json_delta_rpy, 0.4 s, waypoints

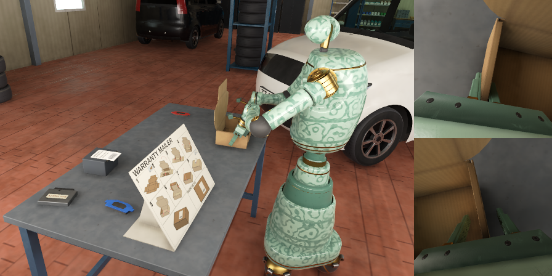R 453 -150 831, 45 -3 -89, 2 -100 4, 60. L 448 99 831, 44 4 -90, 1 -100 -4, 9. Base. Camera 202 1614 1571, 22 -88 -43, -96 -26 4

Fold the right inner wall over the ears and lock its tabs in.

{"right": {"position": {"x": 0.0, "y": 0.0, "z": 5.8}, "rotation": {"roll": -0.2, "pitch": -0.9, "yaw": 0.0}, "grip": 0.55}, "left": {"position": {"x": 0.2, "y": -0.1, "z": 6.2}, "rotation": {"roll": 0.8, "pitch": -0.7, "yaw": 0.0}, "grip": 0.60}, "base": {"forward": 0.1, "left": -0.1, "turn_left": 0.0}}
